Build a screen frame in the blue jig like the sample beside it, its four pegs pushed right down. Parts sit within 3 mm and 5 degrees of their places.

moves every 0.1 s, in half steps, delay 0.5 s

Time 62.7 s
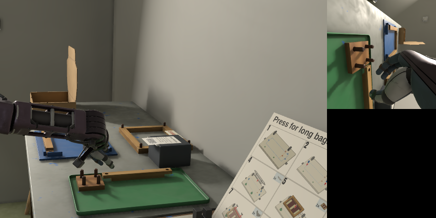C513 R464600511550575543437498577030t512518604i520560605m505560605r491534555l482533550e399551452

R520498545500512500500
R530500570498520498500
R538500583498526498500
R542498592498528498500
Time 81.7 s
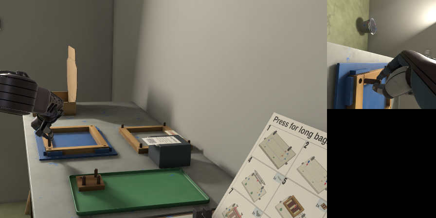C513 R408604578527579554414495550000t513531604i513549605m506538552r491536547l482535543e415549482

R498504500
hold
hold
R498508502
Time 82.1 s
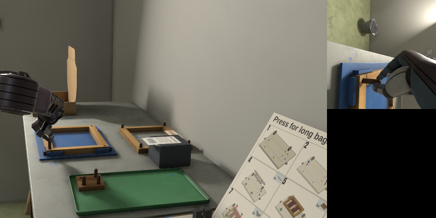C513 R408606578527581552414496550000t513531604i513549605m506538552r491536547l482535543e416549483

R498514502
R498518502
R498518500
R498512500
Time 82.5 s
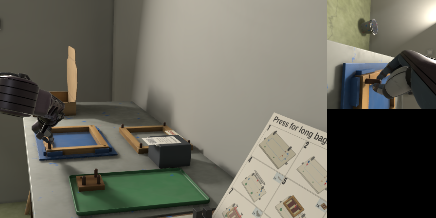C513 R408607578527581552414496550000t513531604i513549605m506538552r491536547l482535543e416551483

hold
hold
Rt501505498i501495498
R498498502t500502500i500498500
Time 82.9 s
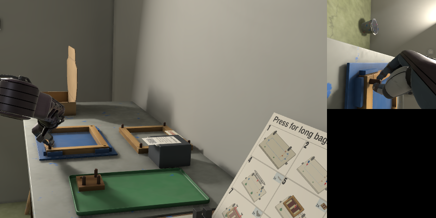C513 R408610578527581552414496550000t513531604i513549605m506538552r491536547l482535543e415553483

R498496502t500499500i500501500
R498492502t500497500i500503500
R498472500
R501452496500502500500t500498500e499466492
R520446474498510500500t500497500m500499504r500500502l500499502e493456469
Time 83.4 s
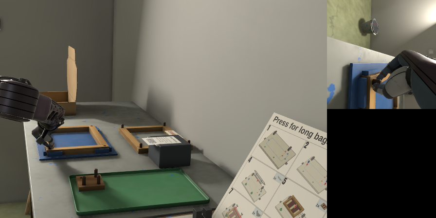C513 R408611578527581552414496550001t513531604i513550605m506538552r491536547l482535543e415553483

R540456451498520498500i499501500r500499503l501498503
R556474432500528498500m500499507r500498506l501498504
R562486423500532498500t500498500m500500504r500500504l500499502
R564498422498532498500m500501503r500500503l500500501e462494429
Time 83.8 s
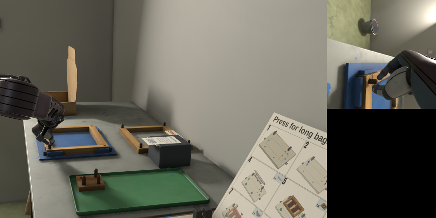C513 R409606578527581552414496551005t512528604i513552605m506538552r491536547l482535543e415550482

R566500422498534498500m500500502r500500502l500500501e461492436
R566500422500534498500e463496445
R566500420500534498500m499500502r500500502l500500501e461498450
R566500420497532496500l500500501e464496457
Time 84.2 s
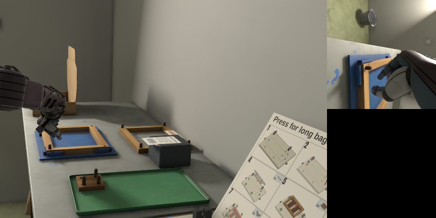C513 R418600567535581548422497562007t512526604i513554605m506536558r492534551l482533546e412545473

R566500422497532496500m500500502l501500501
R566500424498532498500r500499501l501500501
R563502427498532498500l500500501
R544516446498524498500l500500501
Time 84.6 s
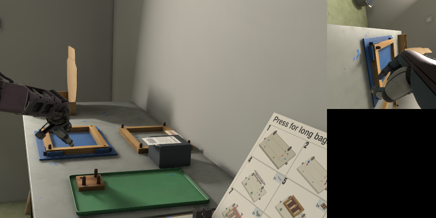C513 R432600551545581538439498579008t512524604i513554605m506537560r492534554l482533548e404544460

R524528472500514498500l500500501
R509524490
hold
hold
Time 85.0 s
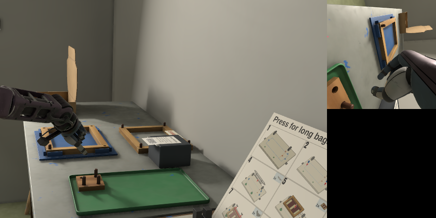C513 R445600534554581525458499591008t512524604i513554605m505537562r492534555l482533549e397544452

hold
R507514507
R516530510500500498500
R518538511
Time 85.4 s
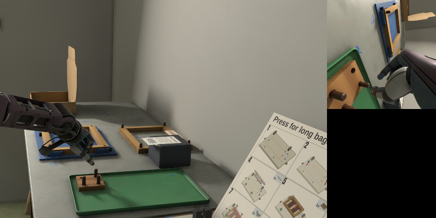C513 R451604528556580520466500594008t512524604i513554605m506537563r492533556l482533550e395547450

R512532508e512514514
R505520503e508508509
Re505502505
hold
hold
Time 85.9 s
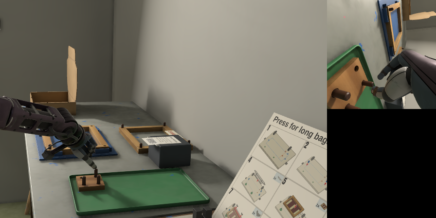C513 R453608529557580520466500594008t512524604i513554605m506537563r492533556l482533550e397548452

R498498502
Rt500504500i500496500
hold
Ri500496500
